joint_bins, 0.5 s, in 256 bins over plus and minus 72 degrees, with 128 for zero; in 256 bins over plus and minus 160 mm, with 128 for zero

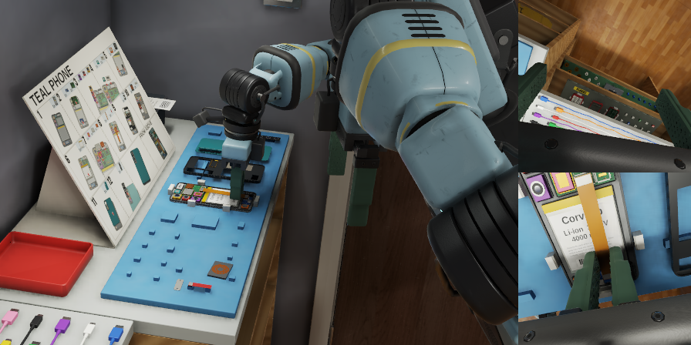R joints 119 82 -94 123 -93 86 58, 398 -397 31, 1 0 -100, -28 -96 0, 12. L joints 159 40 -82 115 -46 105 -97, 330 157 335, 0 0 -100, 0 100 0, 110. Torso joints 379. Base. Camera 538 923 744, -12 -88 -45, -99 10 7

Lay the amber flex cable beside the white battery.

128 129 129 129 128 128 128 22 128 128 128 128 128 128 128 255 128 128 128 128
